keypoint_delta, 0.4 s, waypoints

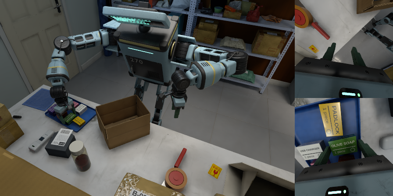R -492 933 834, 6 100 -5, -46 -1 -89, 86. L 163 717 691, 0 100 0, -10 0 99, 50. Base. Camera 1729, 2 67 74, 100 -2 0

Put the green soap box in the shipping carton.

R500500500497500495503500505 B500500500
